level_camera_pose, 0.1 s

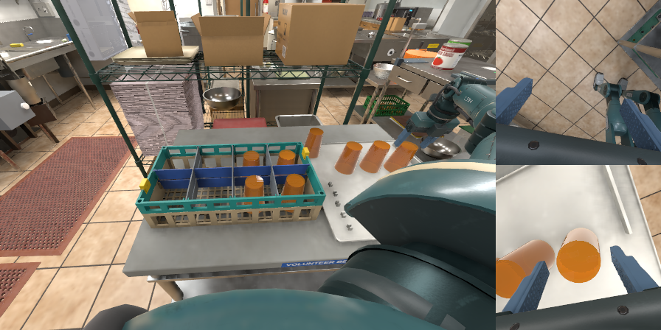R 582 393 553, 2 98 21, 99 0 -11, 78. L -551 262 -31, 0 100 0, 84 0 55, 110. Base. Head -33 42. Camera 518, 0 67 74, 100 0 0
R645598388502598521599500489078 L362565242500600500584500555110 B500500500 E500500

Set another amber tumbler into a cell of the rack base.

R645603388502598521599500489078
